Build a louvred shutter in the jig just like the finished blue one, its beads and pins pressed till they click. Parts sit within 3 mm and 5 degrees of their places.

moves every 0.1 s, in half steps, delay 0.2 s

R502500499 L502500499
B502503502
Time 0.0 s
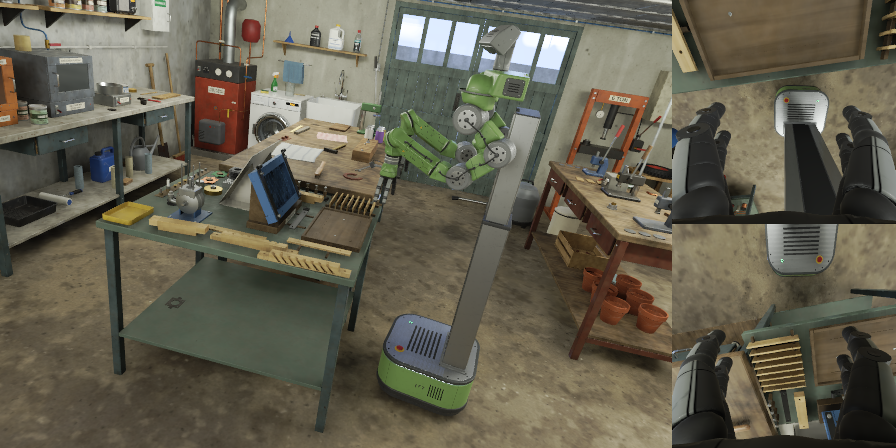C523 R598647776500600500464500407126t518426647i518574647m482574647r482426647e669612768 L576658712500600500536500593126t518574647i518426647m482426647r482574647e640615674

B507512506
B514524511
B520536516
R488500489 B525546521
B528553525
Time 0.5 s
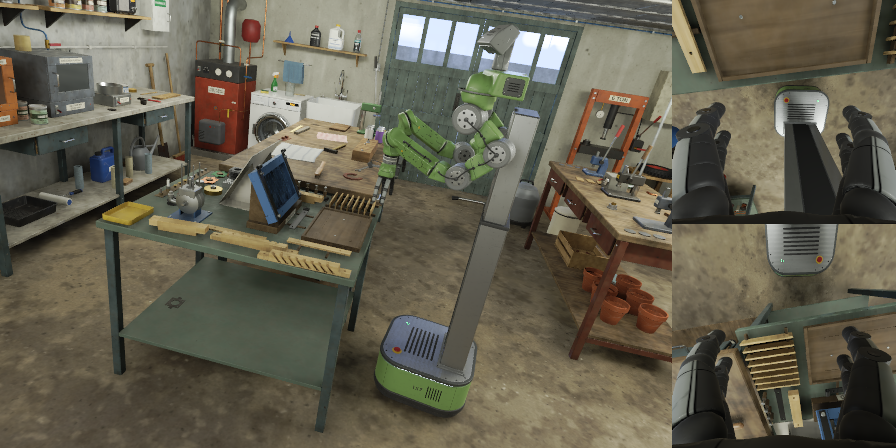C523 R590647769500600499466499406126t518426647i518574647m482574647r482426647e660612762 L570658704499600500534501594126t518574647i518426647m482426647r482574647e634615667

B531557527
B531557527
L505496503 B529554525
B526548523
B522539519
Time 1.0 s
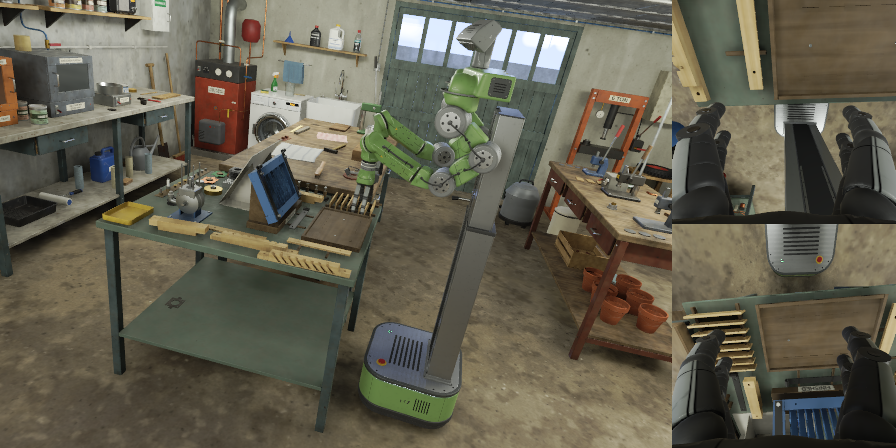C523 R559648738501600500475500403126t518426647i518574647m482574647r482426647e632612739 L545659671500600500525500597126t518574647i518426647m482426647r482574647e614615642

B516529514
B510518508
hold
hold
hold
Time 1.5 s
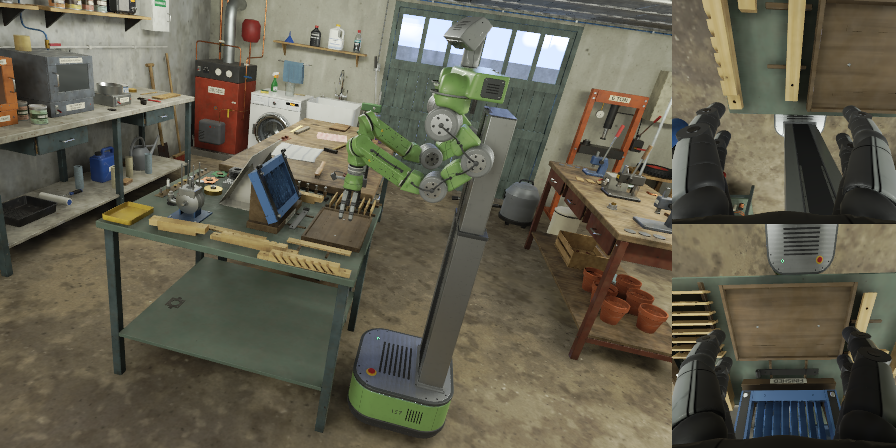C523 R547647723501600500479501402126t518426647i518574647m482574647r482426647e620612728 L536658655500600501520499598126t518574647i518426647m482426647r482574647e606615630

hold
hold
hold
hold
hold
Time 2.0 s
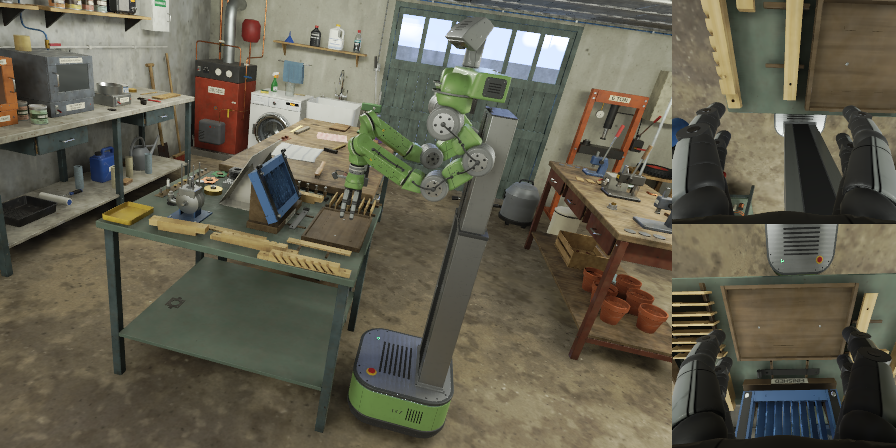C523 R547647724500600500479500402126t518426647i518574647m482574647r482426647e619612728 L536658657500600500520500598126t518574647i518426647m482426647r482574647e605615630

hold
hold
R504502502 L504502502
R502514499e500514500 L502514499e500514500
R500530497e500532500 L499530498e500530500
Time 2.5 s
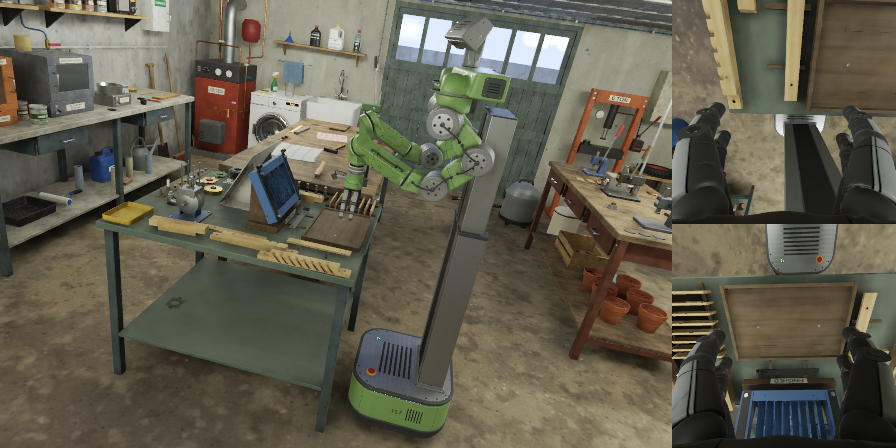C523 R547648724500600500479500402126t518426647i518574647m482574647r482426647e619612728 L536658657500600500521500598126t518574647i518426647m482426647r482574647e605616630

R500544500e500544500 L502544499e500544500
R500548500e500548500 L502548499e500548500
R503544500e500544500 L503544500e500546500
R503528500e500532500 L501528502e498532501
hold
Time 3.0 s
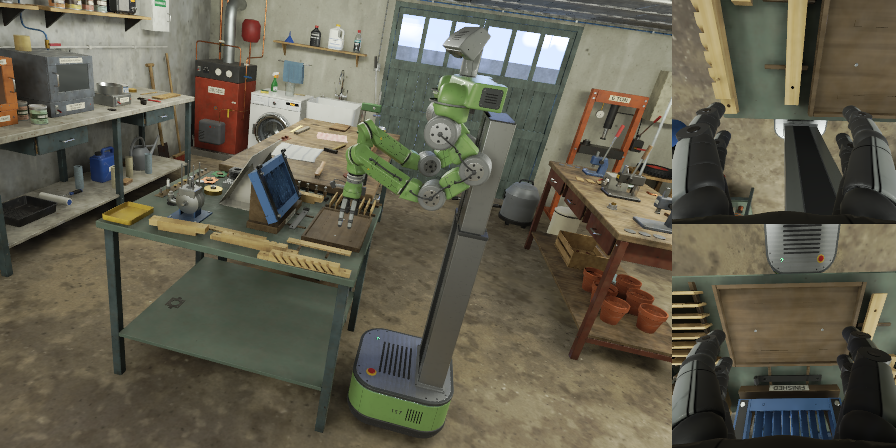C523 R547657724500600500479500402126t518426647i518574647m482574647r482426647e619621728 L536668656500600500521500598126t518574647i518426647m482426647r482574647e606624630

hold
L502500499
hold
hold
R491498520501502502500t500504500i500496500m500496500r500504500 L494506499500484500500t500496500i500504500m500504500r500496500
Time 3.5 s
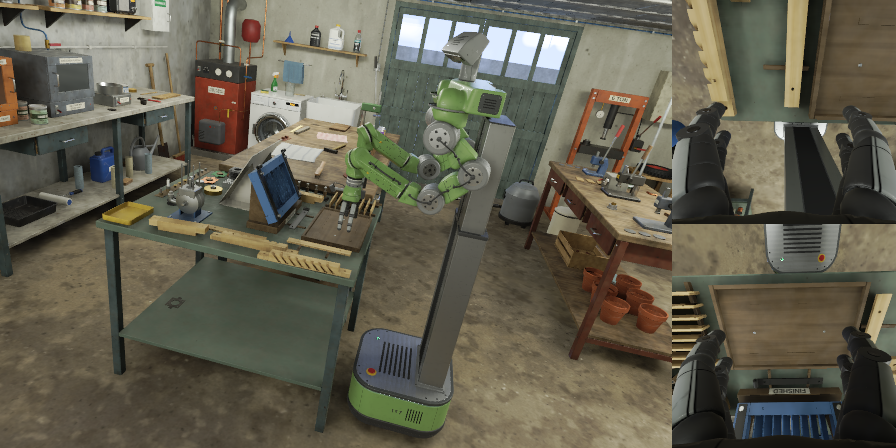C523 R547660724500600500479500402126t518426647i518574647m482574647r482426647e619625728 L536670656500600500521500598126t518574647i518426647m482426647r482574647e605628630

R477496541501506502500t500509500i500491500m500491500r500509500 L484512500500466500500t500490500i500510500m500510500r500490500
R461492569501510504500t500512500i500489500m500489500r500511500 L472520497500444500500t500488500i500512500m500512500r500488500
R448488589502512506500t500510500i500489500m500489500r500511500 L463524496500428500500t500490500i500511500m500511500r500489500
R440488604503514508500t500507500i500489500m500489500r500511500 L459528494500420500500t500493500i500511500m500511500r500489500
R438488608503514508500t500505500i500489500m500489500r500511500 L460528491498418501500t500495500i500511500m500511500r500489500
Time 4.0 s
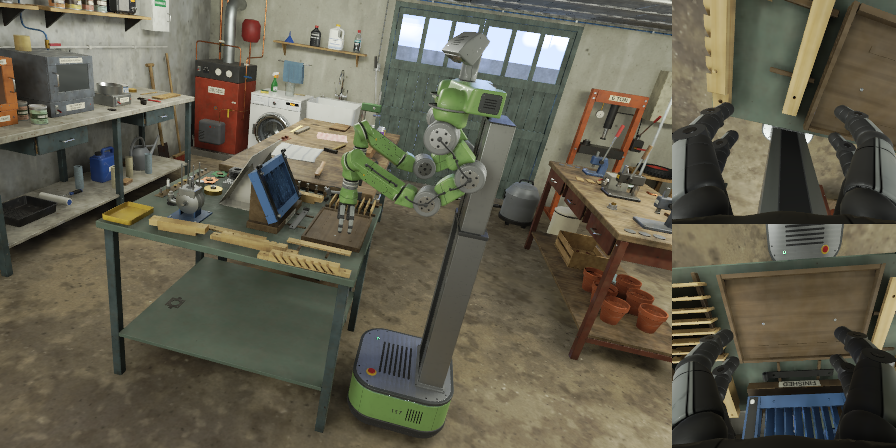C523 R540658737498600501473500404107t518439647i518562647m482562647r482438647e612624729 L531674656501600500484500599106t518561647i518439647m482439647r482561647e601632632

R439486610505514509500t500505500i500489500m500489500r500511500 L463524489498416501500t500495500i500511500m500511500r500489500
R443484609505516509500t500506500i500489500m500489500r500511500e440488537 L465522485500416503500t500494500i500511500m500511500r500489500
R451484613505516509500t500507500i500489500m500489500r500511500 L467520480501416502500t500493500i500511500m500511500r500489500
R465484614506518511500t500508500i500489500m500489500r500511500 L470518475500418500500t500492500i500511500m500511500r500489500
R498482614509520511500t500509500i500489500m500489500r500511500 L472514471498418501500t500491500i500512500m500512500r500488500
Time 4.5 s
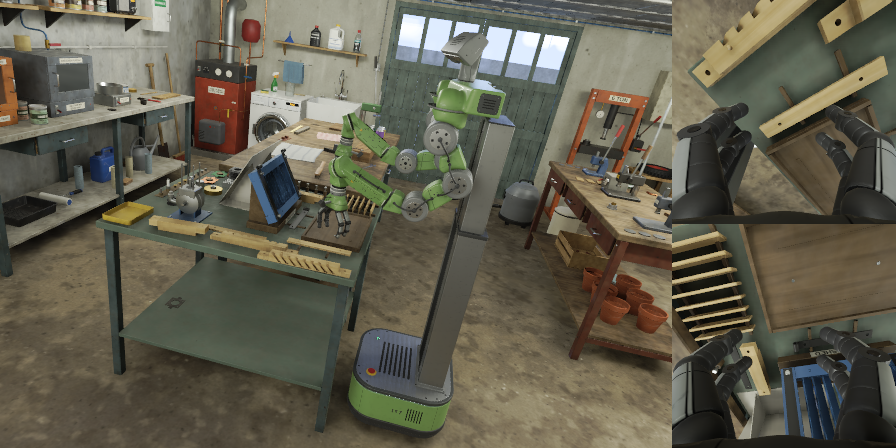C523 R524655765493600503461500408081t518448647i518545647m482545647r482455647e595622738 L521681652500600500421500561080t518552647i518455647m482455647r482545647e592639634

R534484611509522511500t500509500i500495500m500495500r500505500 L473514466498418501500t500491500i500512500m500512500r500488500
R570488595510522510500t500509500i500495500m500495500r500505500 L475512461500418503500t500491500i500505500m500505500r500495500
R595490581510522510500t500509500i500496500m500496500r500504500 L476512460500416500500t500490500i500505500m500505500r500495500
R606490569509522508500t500503500i500492499m500492499r500508499 L476512460500416500500t500488500
R609490567508522507500t500517496i500473492m500473492r500527492 L475512459498416501500t500491498i500517496m500517496r500483496
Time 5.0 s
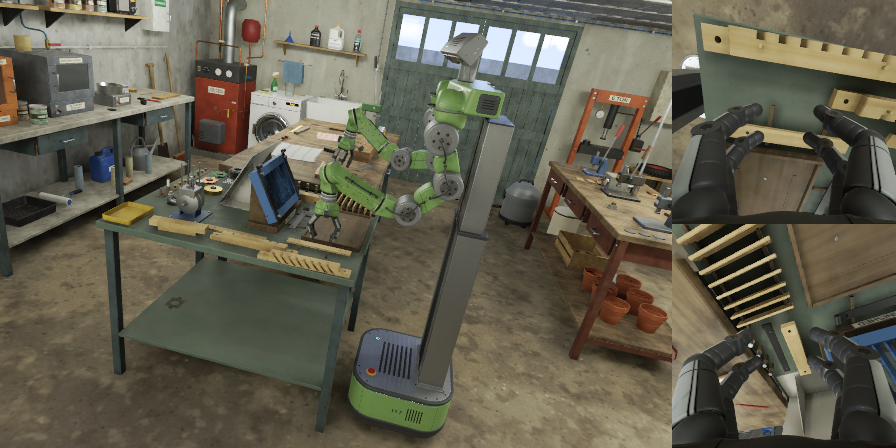C523 R533652792485598511444501417056t518462647i518534647m482534647r482466647e599625745 L513685644500600500400500490053t518537647i518468647m482468647r482532647e586643633

R606492566509520505500t500504500i500500499m500500499r500500499 L473512460498418501500t500498500i500502500m500502500r500498500
R606494566509520505500i500507501m500507501r500493501 L472512461498418501500t500495499i500504499m500504499r500496499
R606494566508522507500e538506493 L475512461500418500500t500500501i500493501m500493501r500507501e486506496
R608492565508522507500t500498500e522498495 L475512461500416500500e477506493
R608492565509522505500 L475518461500418500500
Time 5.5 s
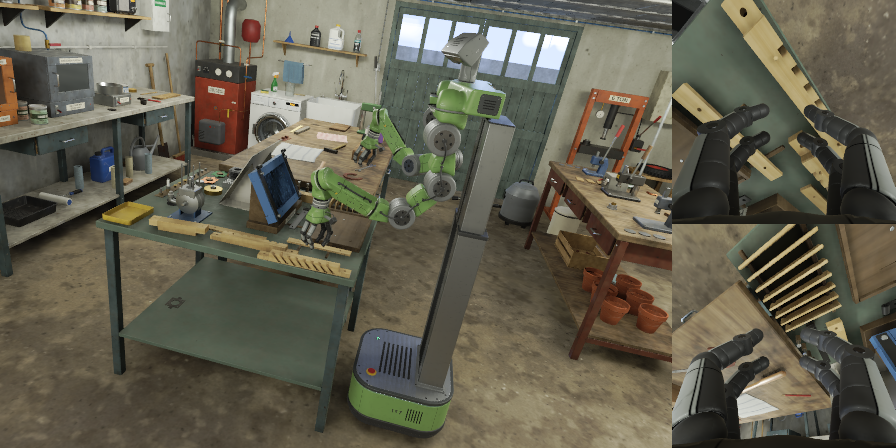C523 R560650810481596521430502429046t518468647i518530646m482530646r482470646e611628743 L506689633500600500434500425036t518528646i518475646m482475646r482525646e580646632

R608492565509520505500 L479526463498424501500
R606492566508520507500 L486532476498448501500
R607492568508520507500 L494536489498476501500
R605492565507520505500 L499524498
R598494560508520504500 L503510500
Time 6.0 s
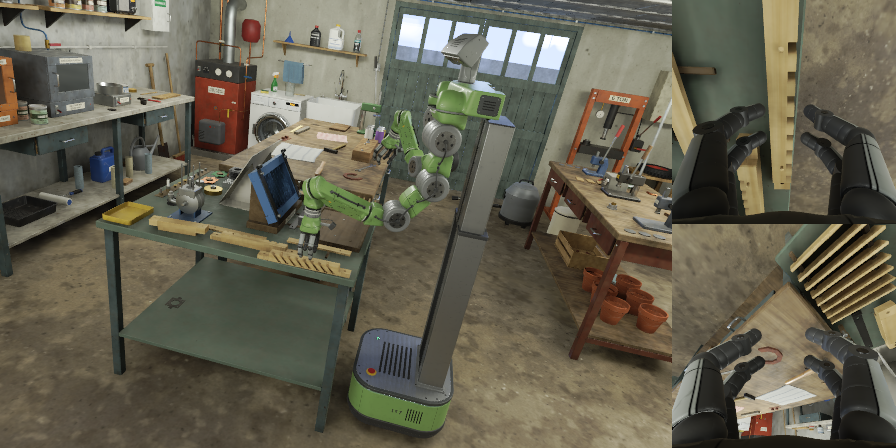C523 R587648828479593531418500443048t518468647i518532646m482532646r482468646e617630746 L501696626501600500482500402042t518529647i518471646m482471646r482529646e576649630

R577494546507516502500
R552496530504510502500
R526496513
R508498504503502500500
hold
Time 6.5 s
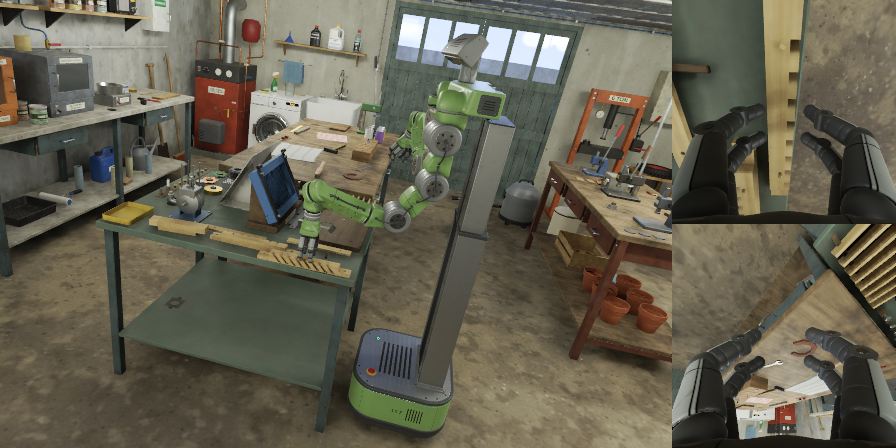C523 R605647839480591536412500452048t518468647i518532646m482532646r482468646e621630751 L501697626500600500482500402042t518529647i518471646m482471646r482529646e576649630

hold
hold
hold
R503498498 L503498498
L503498498
R503498498 L503498498
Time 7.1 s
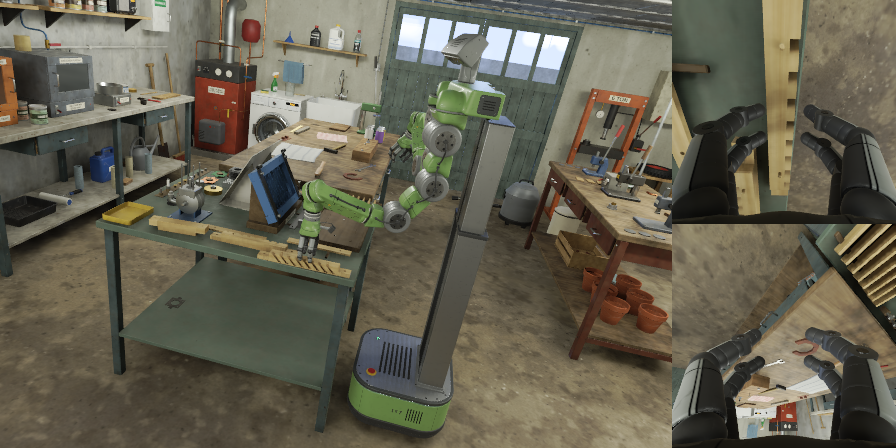C523 R605647840480591538412500453048t518468647i518532646m482532646r482468646e621631751 L501697626500600500482500402042t518529647i518471646m482471646r482529646e577649630

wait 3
L500510503502500499500
L498520507
L498524507503498500500
L500520503
L502512499
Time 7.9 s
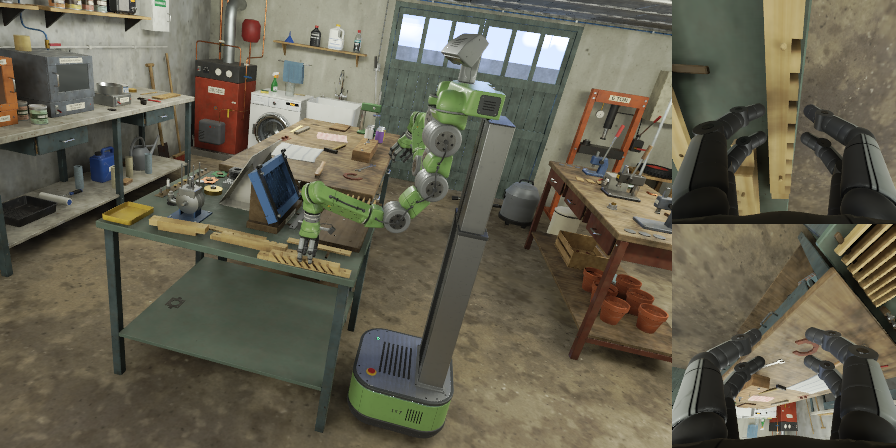C523 R605647839480591538412500453048t518468647i518532646m482532646r482468646e621631751 L501700627501600500482500402042t518529647i518471646m482471646r482529646e576650630

hold
hold
hold
L502500499t500494500i500504501m500504501r500496501
L502502499
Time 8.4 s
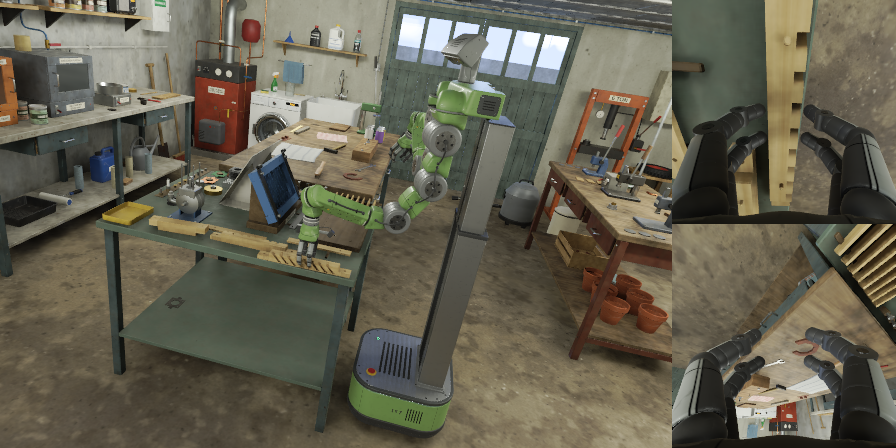C523 R605647839480591538412500453048t518468647i518532646m482532646r482468646e621631751 L501702627500600501483501402042t518529647i518471646m482471646r482529646e577650630

Lt500494500i500505500m500505500r500495500
Li500506500m500506500r500494500
Lt500499500i500506500m500506500r500494500
Lt500498499i500501499m500501499r500499499
Lt500483494i500522492m500522492r500478492
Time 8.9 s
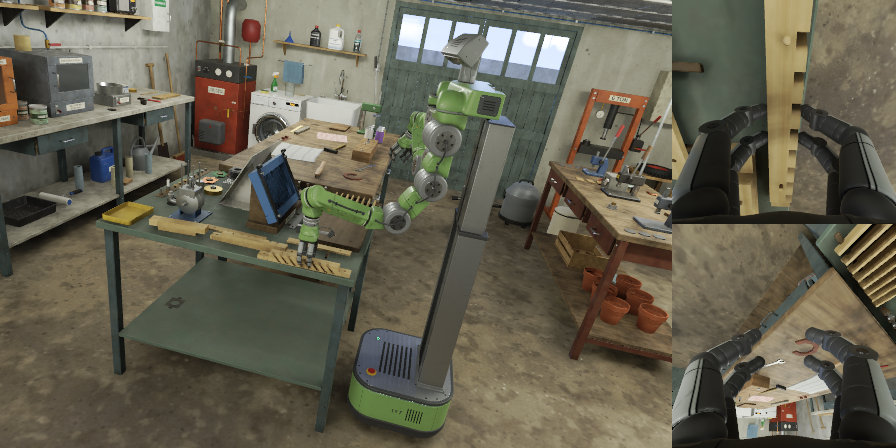C523 R605647839480591538412500453048t518468647i518532646m482532646r482468646e621631751 L501702627500600501483501402032t518524647i518476648m482476648r482524647e577650630

L502498499t500468485i500541478m500541478r500459478
L500480500t500460476i500552464m500552464r500449464
L502458503500502500500t500462477r500450465
L515440519500510500500t500463478r500451466
L531434542500522500500r500452467
L547454570500534500500
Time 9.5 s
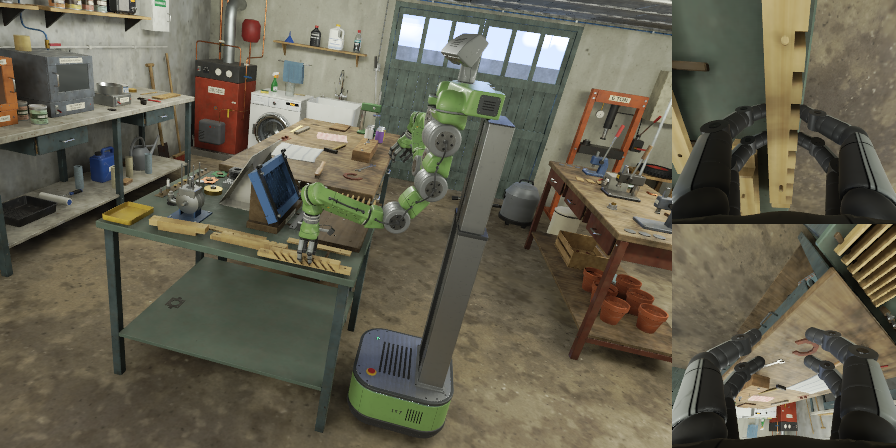C523 R605647839480591538412500453048t518468647i518532646m482532646r482468646e621631751 L501697628501600501481501402028t518520646i518477646m482477646r482521646e577649630

L559482591500546500500
L564498600500552497500
L565498601502552499500
L567498600502554499500
L568498599502556499500
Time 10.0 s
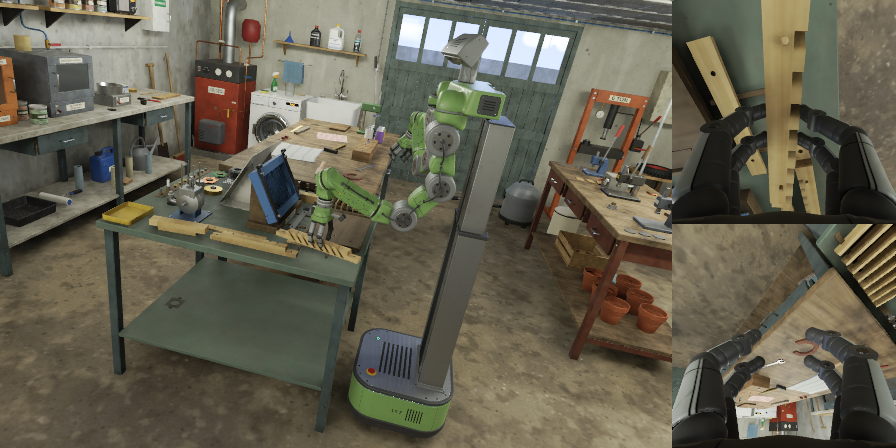C523 R605647840480591538412500453048t518468647i518532646m482532646r482468646e621631751 L514690649501600500448500415028t519520646i518477646m482477646r482521646e587649635

L567498600502556499500
L567498600503556500500
L567498600503556500500
L565498599502556499500
L565498599502554499500
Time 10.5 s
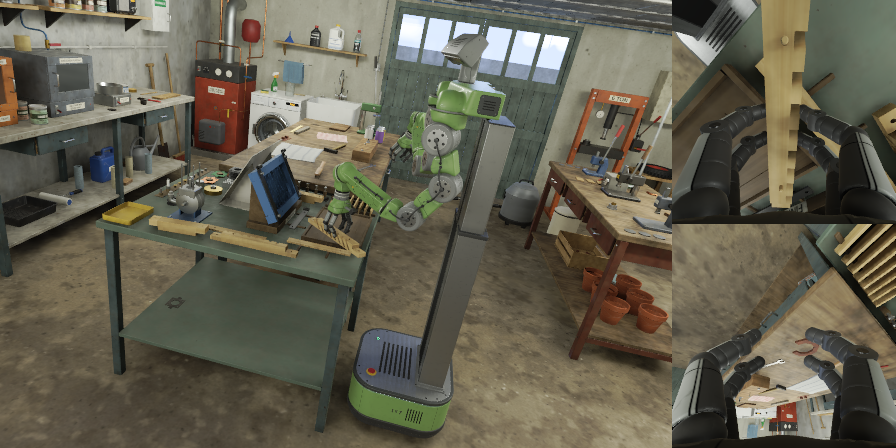C523 R605647840480591538412500453048t518468647i518532646m482532646r482468646e621631751 L531690675501600500414500450028t519520646i518477646m482477646r482521646e594649637

L567496600502554499500
L567496600504554499500
L565498599504552499500
L562504594502546499500
L555512582502540499500
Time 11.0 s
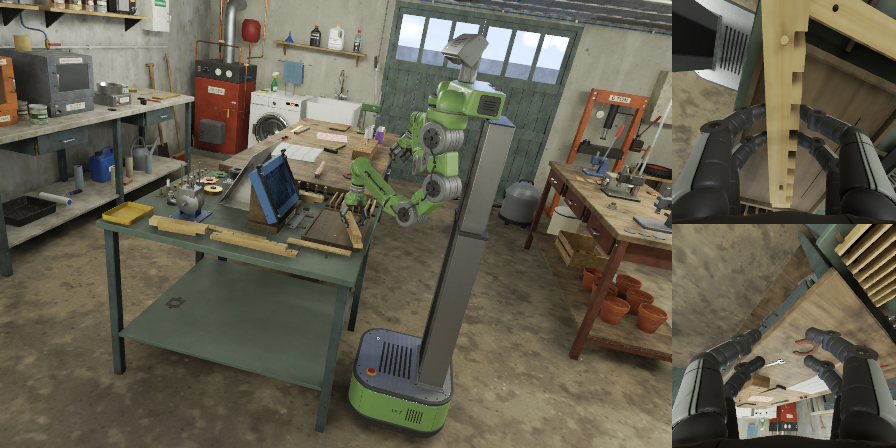C523 R605647840480591538412500453048t518468647i518532646m482532646r482468646e621631751 L548690701501600500400501496028t519520646i518477646m482477646r482521646e592648644

L534524550503526500500
L515532519
L504522502
L500506497
L500498497502500499500
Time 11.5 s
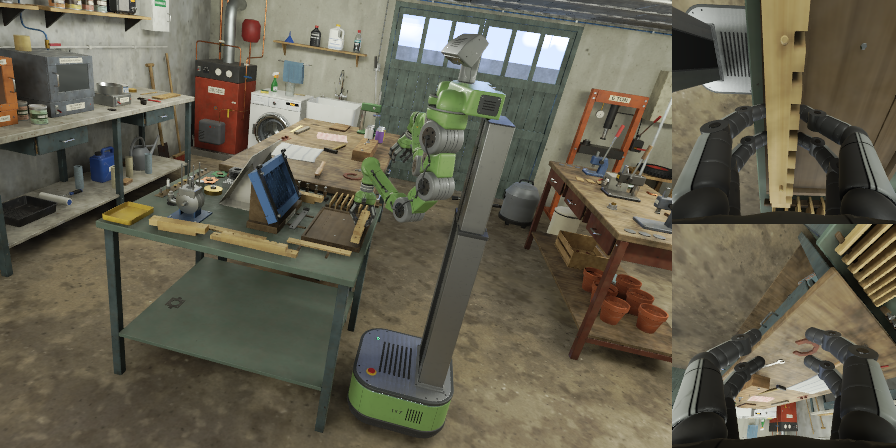C523 R605647840480591537412500453048t518468647i518532646m482532646r482468646e621631751 L557696716501600499402501520028t519520646i518477646m482477646r482521645e592649649

hold
hold
hold
Lt500464479i500552463
hold
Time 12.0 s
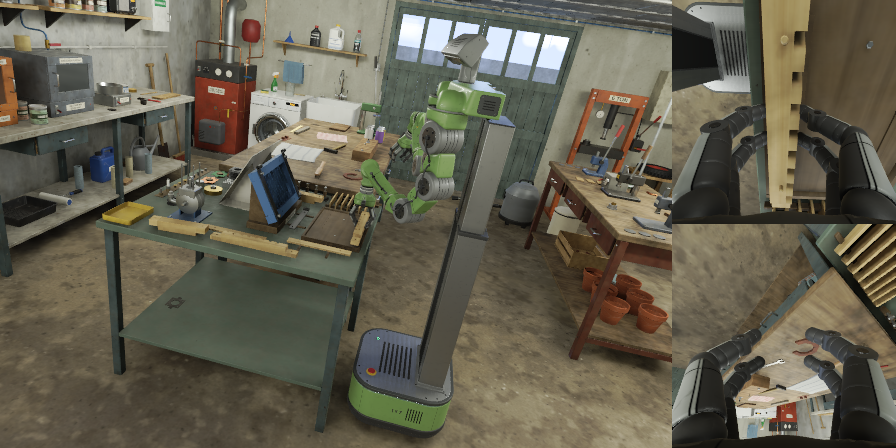C523 R605647840480591537412500453048t518468647i518532646m482532646r482468646e621631751 L557696716501600500402501520028t519520646i518477646m482477646r482521645e592649649

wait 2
L503508500502502499500
L504518502500504497500
L503520500
L502516499
hold
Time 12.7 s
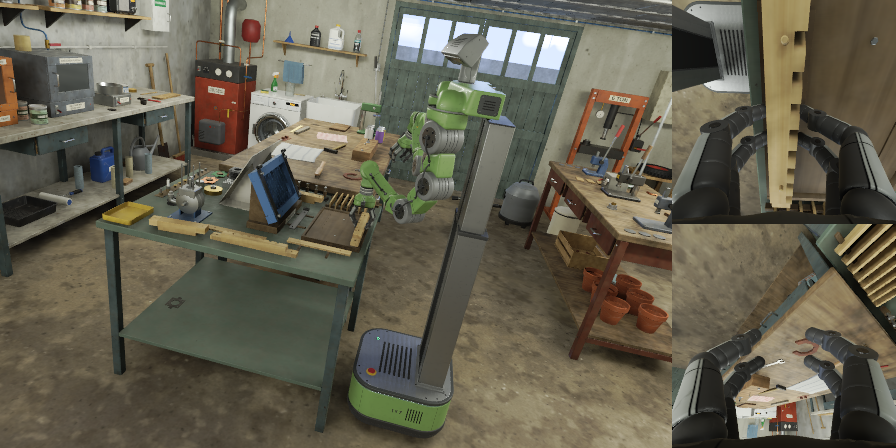C523 R605647840480591538412500453048t518468647i518532646m482532646r482468646e621631751 L557698716502600500402502521028t519521646i518477646m482477646r482521646e592649650

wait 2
L500502497t500480492i500531487m500530487r500472488
L500502497500500500500t500499500i500501500m500501500r500499500
Lt500501500i500499500m500499500r500501500
L502502496t500501500i500499500m500499500r500501500
Lt500501500i500499500m500499500r500501500
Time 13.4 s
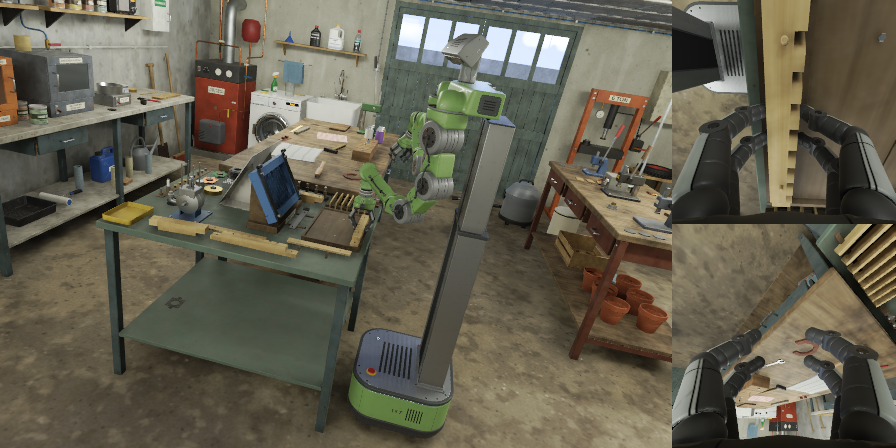C523 R605647840480591538412500453048t518468647i518532646m482532646r482468646e621631751 L557700716502600500402502521032t519522646i518475647m482475647r482523646e591649650

L500498497t500502500i500499500m500499500r500501500
L502482499t500505500i500496500m500496500r500505500
L498464497500498500500t500505500i500497500m500497500r500505500
L478452482500490500500
L450452466500478500500
